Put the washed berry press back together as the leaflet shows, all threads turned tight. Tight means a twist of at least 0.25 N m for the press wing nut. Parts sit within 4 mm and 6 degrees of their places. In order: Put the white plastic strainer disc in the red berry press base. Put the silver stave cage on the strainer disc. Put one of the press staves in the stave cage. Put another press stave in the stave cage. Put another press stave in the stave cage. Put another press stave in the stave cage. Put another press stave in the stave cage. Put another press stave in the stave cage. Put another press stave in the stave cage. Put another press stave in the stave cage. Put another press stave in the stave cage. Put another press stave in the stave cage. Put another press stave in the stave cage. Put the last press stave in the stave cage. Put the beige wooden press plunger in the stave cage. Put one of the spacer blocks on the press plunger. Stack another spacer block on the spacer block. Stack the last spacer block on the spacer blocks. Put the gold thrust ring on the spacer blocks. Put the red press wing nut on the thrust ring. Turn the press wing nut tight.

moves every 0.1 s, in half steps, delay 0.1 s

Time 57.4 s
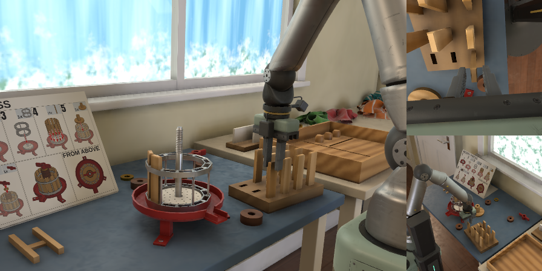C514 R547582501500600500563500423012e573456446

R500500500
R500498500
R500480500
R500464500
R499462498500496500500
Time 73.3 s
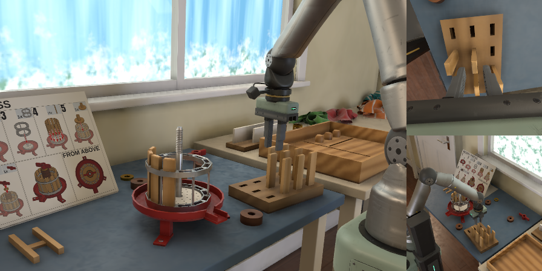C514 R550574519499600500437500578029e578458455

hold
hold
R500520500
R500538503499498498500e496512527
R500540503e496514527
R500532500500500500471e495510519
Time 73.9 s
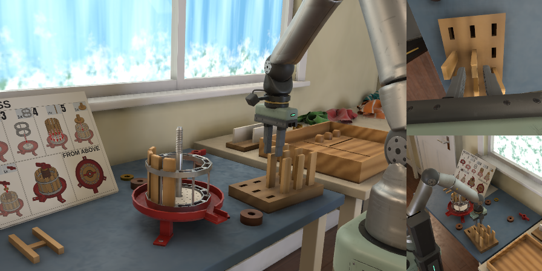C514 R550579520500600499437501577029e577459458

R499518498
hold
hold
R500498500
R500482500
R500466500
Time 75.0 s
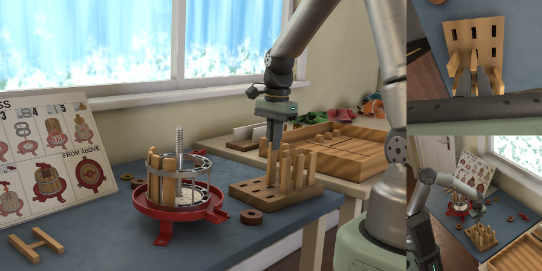C514 R549572517500600500438500578009e579457453

R462436425499512498500
R452436423499514498500
R445438423500514500500
R438440424500514500500
R431446428497514500500
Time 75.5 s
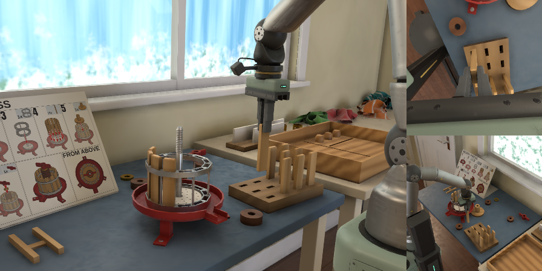C514 R539556497500600500447500585009e583451433

R424452433497514500500
R418454435500514500500
R413458437500514500500
R409462443498512501500
R409464445498512501500
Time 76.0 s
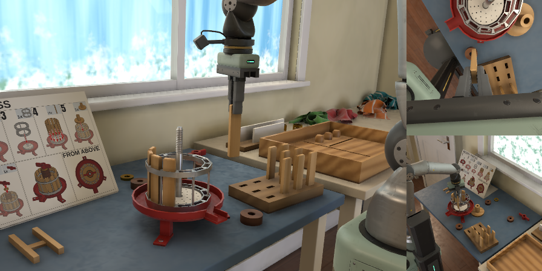C514 R517542478501600500460500592009e583450426

R412466446500514500500
R424476451500512500500
R437488461498510501500
R460510476498508501500e480508516
R480528488500506500500e489506514
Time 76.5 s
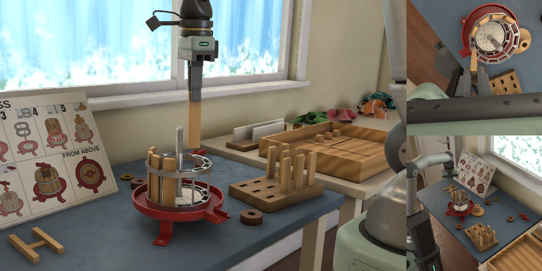C514 R496534464501600500471501596009e575451429

R495520497501504502500
hold
R500500500
hold
hold
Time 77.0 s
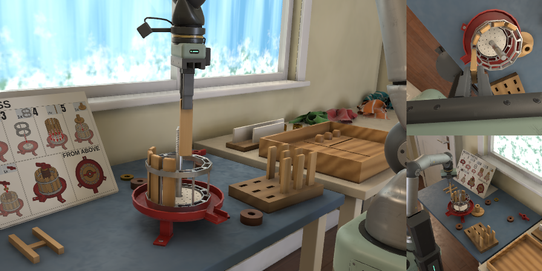C514 R493538462500600500473500596009e573452431

hold
R503520500
R503542500
R502550499
R502550499
R502564499
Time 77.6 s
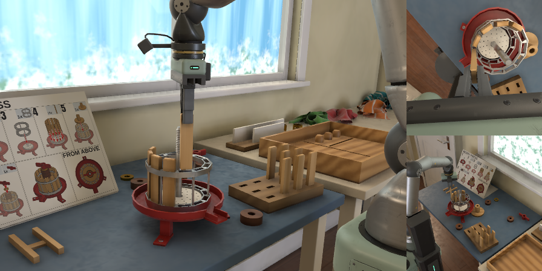C514 R493547462500600500473500596009e571453432

R500582500
R500582500500502500500
R502570499
R502552499
R502536499
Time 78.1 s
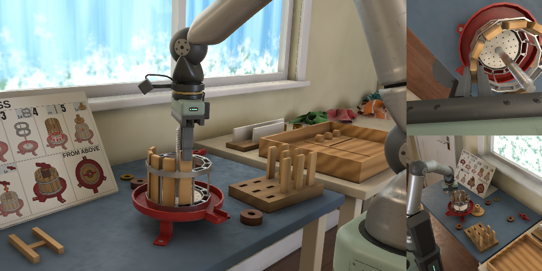C514 R493567462500600500474500597009e564456437

R500518500
hold
hold
R500500500500500500517
hold
hold
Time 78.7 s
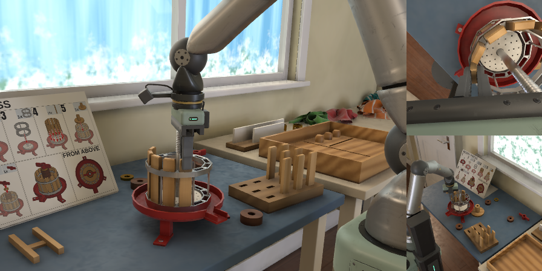C514 R493570462500600500474500597017e561457438

hold
R500492500
R500476500
R504464502500498500500
R509456505500494500500
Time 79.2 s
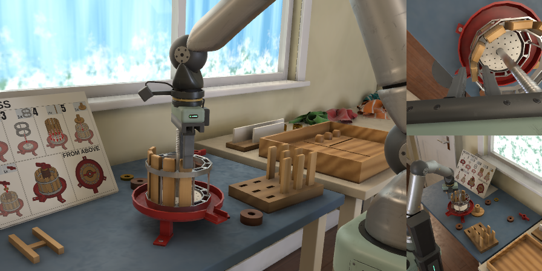C514 R493568462500600500474500597026e563456438

R522464518500492500503
R544480531500490500500
R564496546500488500500
R580506556500486500500
R587510563499486498500
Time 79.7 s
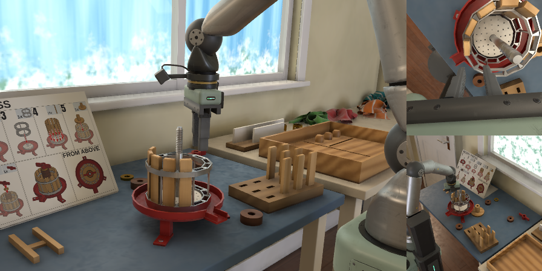C514 R503561469500600500466500594029e571453435

R590512566499486498500
R590510566500486500500
R592510565500486500500e529496510
R590510563500486500500e527498514
R592512565502486499500
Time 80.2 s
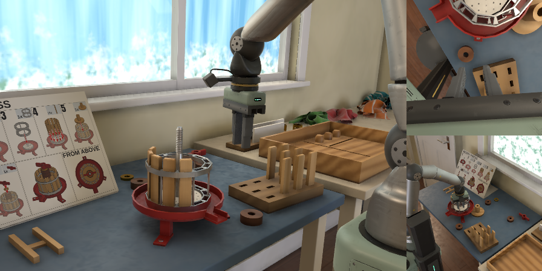C514 R527564487500600499454501589029e579452436

R589510564502486499500
R589510564500486500500
R582514559500486500500
R569520550502488499500
R548526533502490499500
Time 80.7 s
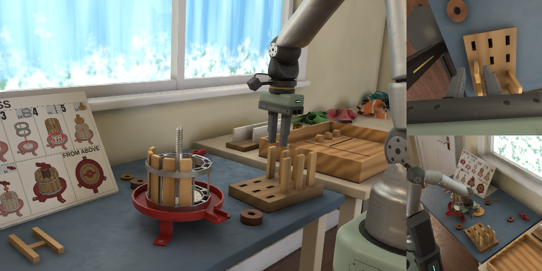C514 R552567505500600499442500581029e584452442

R525534518500492500500
R511530507
R503514503502498499500
hold
hold
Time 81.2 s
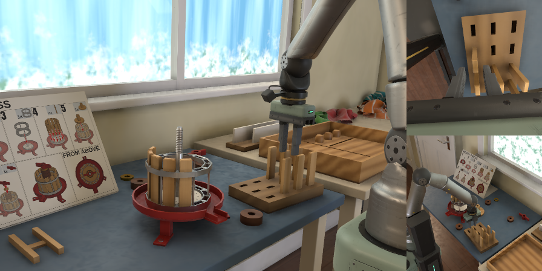C514 R559574510500600500437500578029e584454448

hold
hold
R499518498
R497536500
R497540500
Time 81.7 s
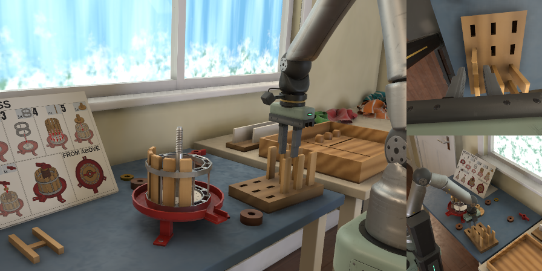C514 R558576510500600500437500578029e583455449

R500532500500498500471
R500518500
R500506500
hold
R502502499
R502486499
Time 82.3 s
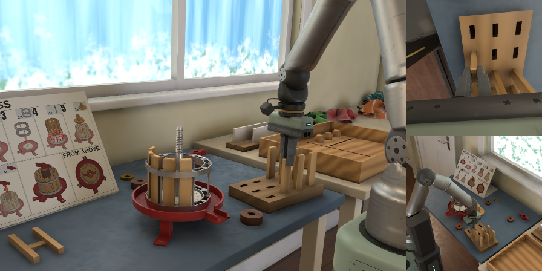C514 R558582510500600500436500577009e581457453

R500468500
R496460498
R490462498
R475454495
R457440491
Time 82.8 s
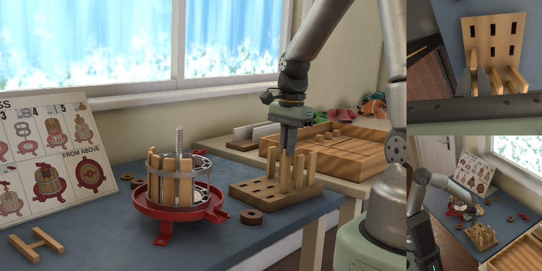C514 R557574510500600500436500577009e583454448

R440426487500498500500
R429418483500496500500
R420420481498496501500
R414428480498496501500
R408436479500496500500
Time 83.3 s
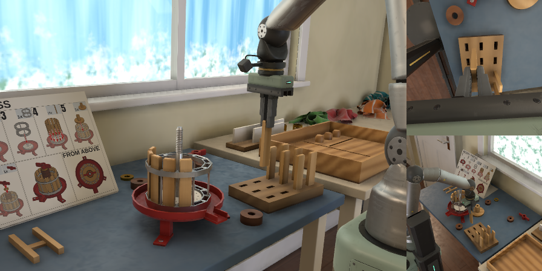C514 R540554505500600500435500576009e583452438

R401444477500496500500
R399454477e477508519
R394462475498496501500
R393470476
R389476475500498500500
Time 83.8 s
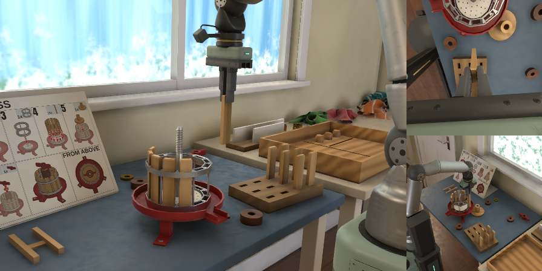C514 R513539499500600500432500573009e576453440

R389480475500496500500
R393482474
R407490478500498500500
R425500481
R451518488501498502500
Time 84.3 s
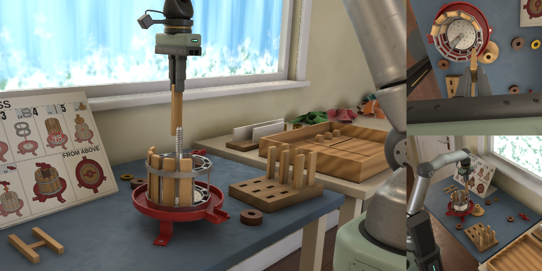C514 R484533491501600500430501572009e561460447

R475530495
R492522499498498501500
hold
hold
hold
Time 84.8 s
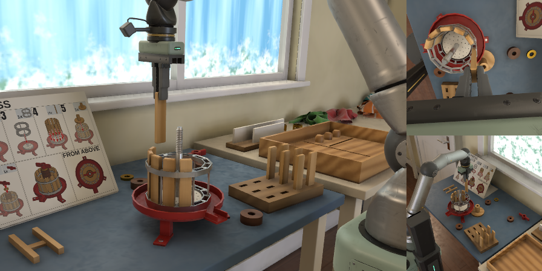C514 R477538490500600499429501571009e556463449

hold
R502520499
R502540499503500500500
R502548499
R502550499
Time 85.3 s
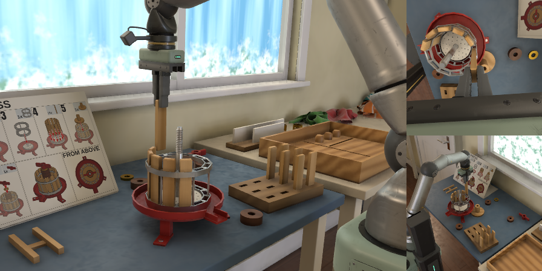C514 R477544489500600500429500571009e555463450

R501566502e491512518
R501580502
R501580502
R500570500
R500554500
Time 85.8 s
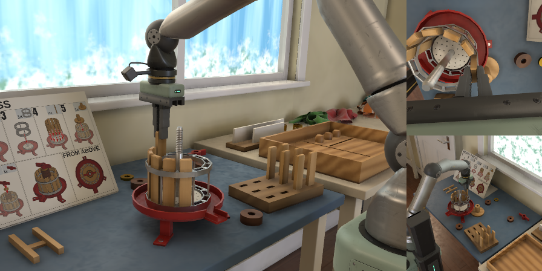C514 R477563489500600500429500571009e552467454

R500536500
R502518499
R500504500
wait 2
R500502500500500500517
hold
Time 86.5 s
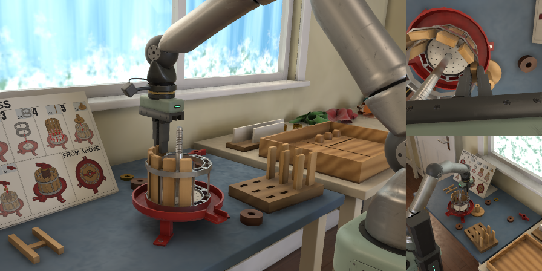C514 R477570489500600500429500571009e550469455

hold
hold
R500488500
R500470500
R508456506
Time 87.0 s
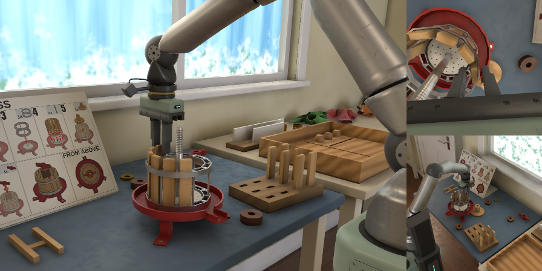C514 R477569489500600500429500571026e550469455

R523454515
R544466526500502500503
R566488539500504500500
R581504552
R594510558499502498500
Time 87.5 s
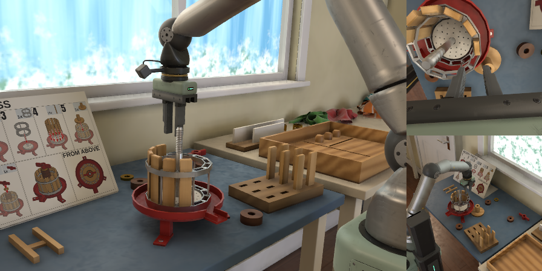C514 R486560495500600501430499572029e558464453

R598510560499504498500
R599512561500504500500e545492515
R599512561500504500500
R599510561500504500500
R597510562500504500500
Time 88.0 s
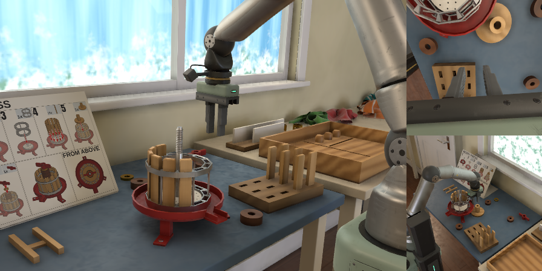C514 R513563512500600500433500574029e569461456

R599510561
R599512561500504500500
R599510561
R592512556502504499500
R576518546
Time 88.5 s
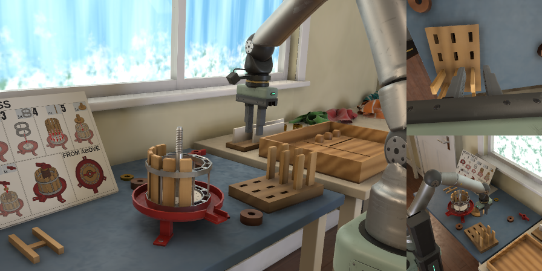C514 R540566530499600500435500576029e578461462

R553526534500502500500
R529536520500502500500e512514527
R512532508
R504514502
hold
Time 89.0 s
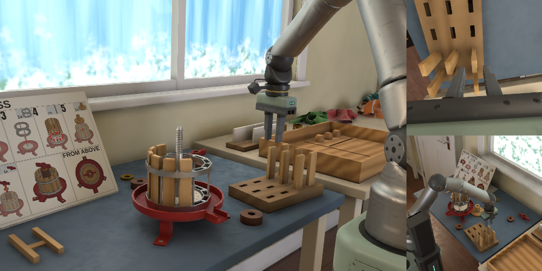C514 R553573538500600500436500577029e582465468

hold
hold
hold
R497520500
R497538500499502498500
R500540500
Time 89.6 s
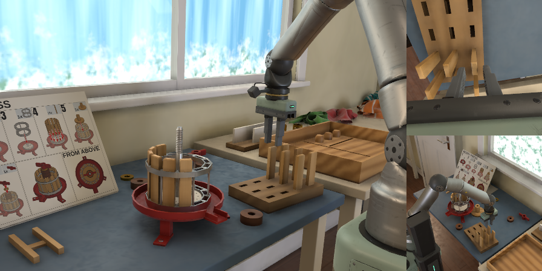C514 R553577538500600500437500577029e582465469

R502530499500500500471
R500518500
hold
hold
R500500500
R500484500
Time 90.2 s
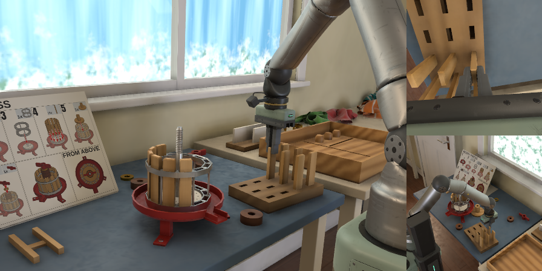C514 R553582538500600500437500578009e581468472

R500462500
R496442495
R490436488500498500500
R475442469
R461452449500498500500
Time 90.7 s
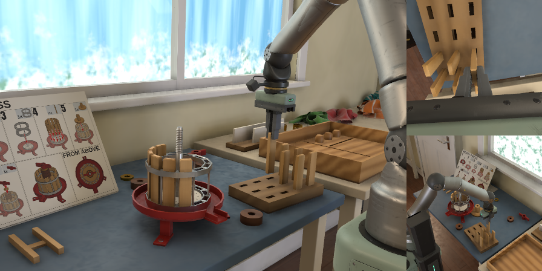C514 R552569536500600500436500577009e582463466

R447456432499496498500
R440456423
R437456417498496501500
R437456417
R437458417500498500500
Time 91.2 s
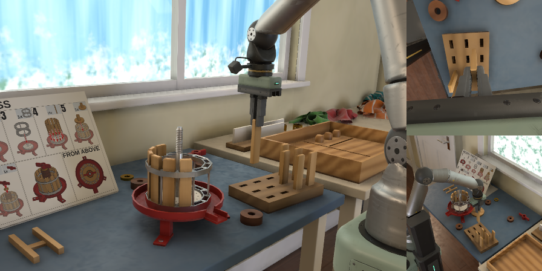C514 R536557516500600500434500575009e580456450

R434458417499496498500
R436458415
R436458418498498501500
R436456418498496501500
R437456417500496500500
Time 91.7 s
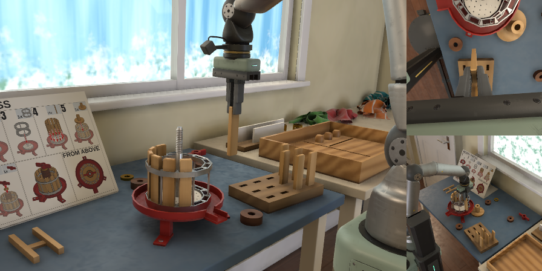C514 R519545492500600500432500574009e580452436

R437458417500496500500
R437460420
R444470432498498501500
R456484443
R472506463500498500500e494502508
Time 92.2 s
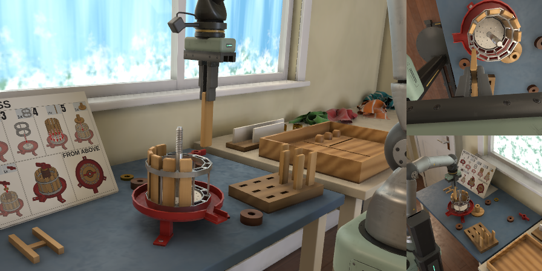C514 R503535470500600500430500572009e579451429

R488526482
R496522495500498500500
hold
hold
hold
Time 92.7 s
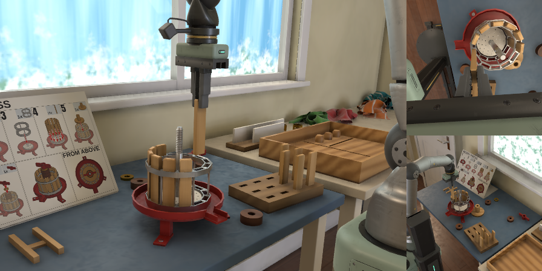C514 R500538466500600500429500570009e578451431

hold
R502520499498500501500
R503540497
R503548497
R502550499
R500566500
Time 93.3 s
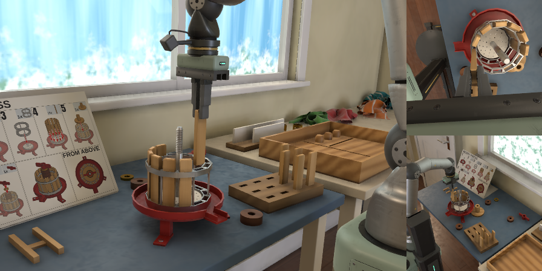C514 R501545466500600499429500570009e577452432

R500582500
R500580500
R500570500
R502554499
R502536499
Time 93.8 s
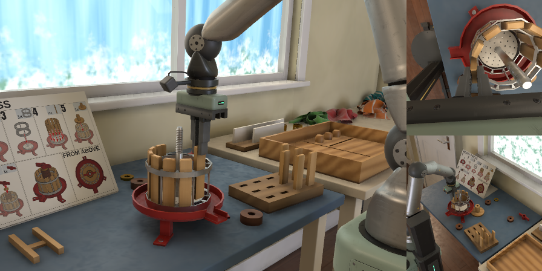C514 R501565466500600499429500570009e569455439

R500516500
R500504500
hold
hold
R500500500500500500517
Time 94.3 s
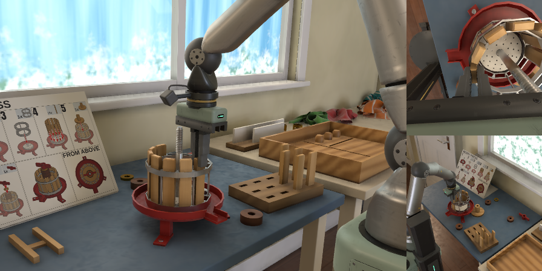C514 R501570466500600500429500570009e567456441

hold
hold
hold
R500490500
R500472500
